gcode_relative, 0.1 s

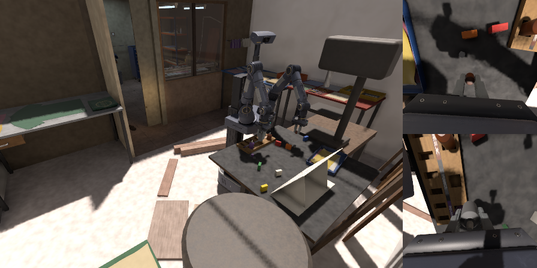R 300 -289 939, 0 -1 -100, 99 -14 0, 36. L 445 13 927, 0 0 -100, -100 6 0, 20. Base. Camera 989 -1538 1759, -64 58 -51, 67 74 0

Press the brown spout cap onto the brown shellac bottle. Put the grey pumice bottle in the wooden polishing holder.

T1 G91 G1 X-7.8 Y15.2 Z-1.1 A0.0 B0.0 C0.2 S31.1
T2 G91 G1 X-8.1 Y-3.2 Z0.0 A0.1 B-0.1 C-0.2 S14.4
